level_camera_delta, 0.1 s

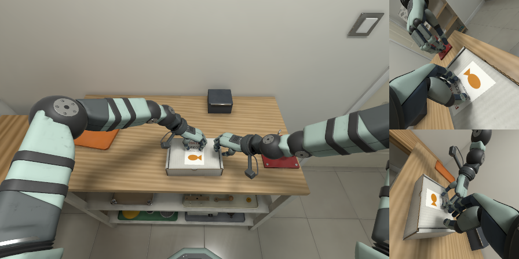R 94 570 349, -22 96 17, -79 -27 56, 15, tips 13 25 104, 18 53 105, 3 53 105, -11 53 102. L -2 619 395, 0 100 -1, -100 0 -3, 37, tips 13 -16 104, 17 -63 105, 3 -68 107, -11 -63 102. Base. Head 0 52. Camera 703, 0 79 62, 100 0 0

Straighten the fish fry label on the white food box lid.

R523497507497487497501t500499500i500500500m500499500r500500500 L500508492500500500498i500500500m500504499r500500500 B500500500
